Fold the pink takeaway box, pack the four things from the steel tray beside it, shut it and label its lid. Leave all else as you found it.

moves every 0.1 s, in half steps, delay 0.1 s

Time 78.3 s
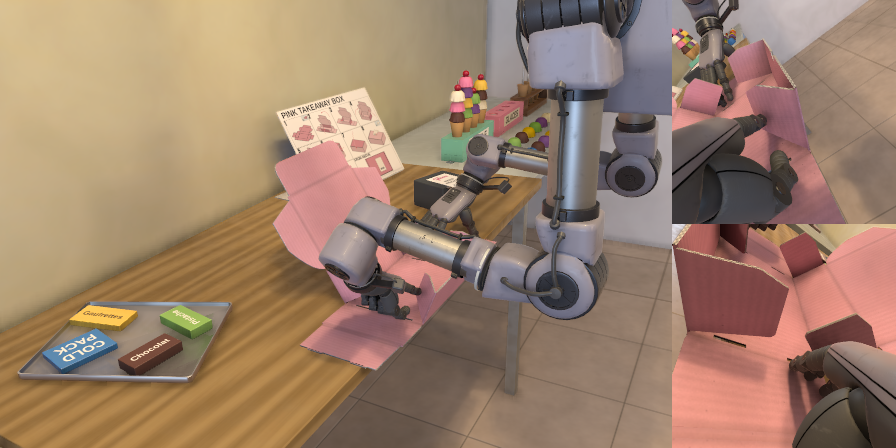C522 R557652580499600501412499453096t517474617i528625614m505632618r482622615l458612596e640598543 L515650491503600502449504414000t533422596i531355595m505460564r489463559l473464555e570600437

hold
Li500498497
L499500496i500500499
Li500502503
Li500503504
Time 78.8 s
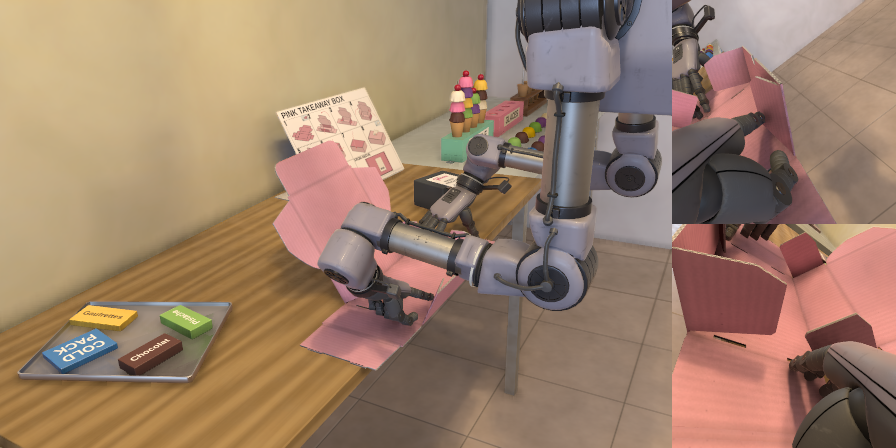C522 R557652580499600501412499453096t517474617i528625614m505632618r482622615l458612596e640598543 L517654493506600500441503419000t533422596i531353593m505460564r489463559l473464555e569600442

Li500503504
Li499505506
Li499506507
hold
Li499505506
Li500504504
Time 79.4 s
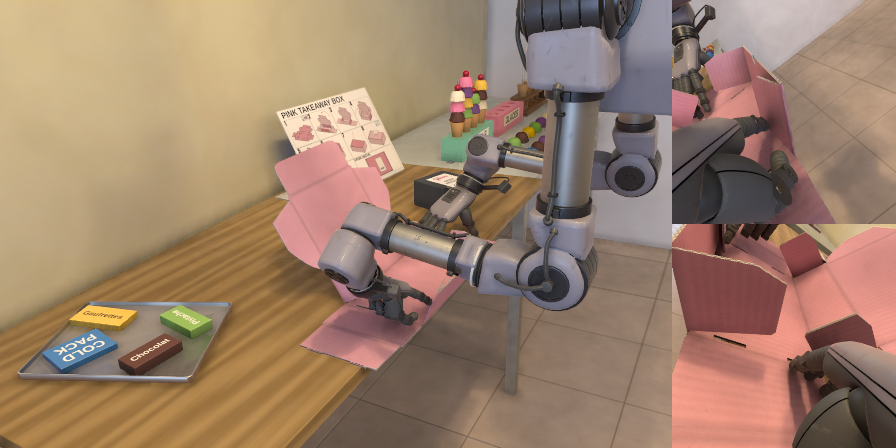C522 R557652580499600501412499453096t517474617i528625614m505632618r482622615l458612596e640598543 L517654493506600500441504419000t533422596i530359600m505460564r489463559l473464555e569600442

Li500501501
Li500496495
hold
Li501496494
hold
Li500499499
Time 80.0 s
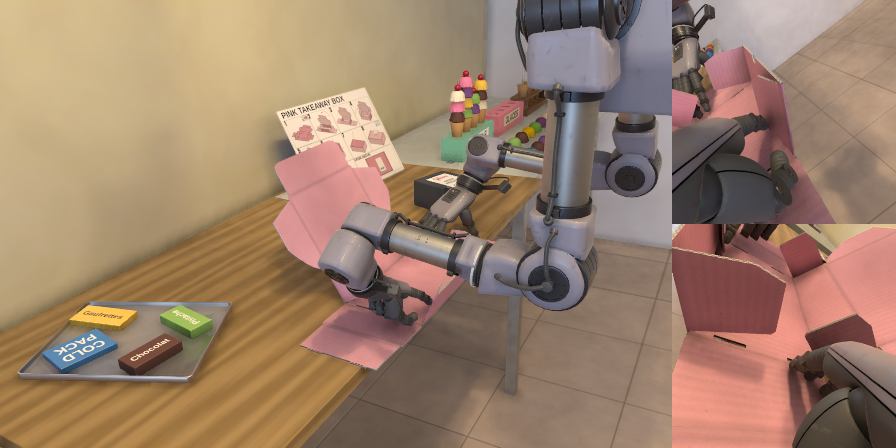C522 R557652580499600501412499453096t517473617i528625614m505632618r482622615l458612596e640598543 L517654492506600500441503419000t533422596i530358598m505460564r489463559l473464555e569600442

Li500502503
Li499504506
L498500496500498500500i499505506
L485490490502486504500i499506507
L469480482503472508500i499506506
